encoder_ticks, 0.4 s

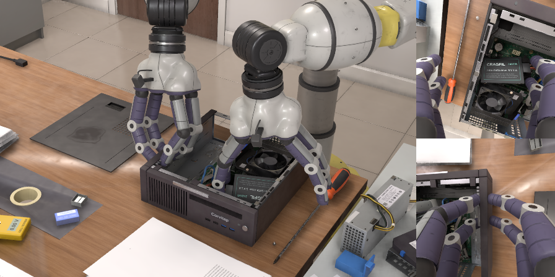R joints 79 -13 -61 28 56 -73 122, 1000 116 80, 30 22 -93, 11 -98 -19, 9, tips 29 -19 234, 29 16 232, -29 19 232, -29 -7 232. L joints 81 20 -77 48 -110 98 -41, 928 366 64, -5 15 -99, 38 -91 -16, 202, tips 29 115 235, 29 -115 234, -29 -116 235, -29 117 234. Torso joints 590. Camera 1924 924 930, -67 -50 -55, -61 79 2
2942,1904,1358,2369,2691,1220,3439,9,29,-19,234,29,16,232,-29,19,232,-29,-7,232,2970,2275,1175,2594,801,3163,1577,202,29,115,235,29,-115,234,-29,-116,235,-29,117,234,590

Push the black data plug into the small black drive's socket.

2936,1913,1361,2385,2692,1226,3447,0,29,12,218,30,-21,212,-29,-17,214,-28,26,214,2971,2283,1167,2608,793,3147,1532,201,30,116,235,29,-115,235,-29,-116,235,-29,115,235,590
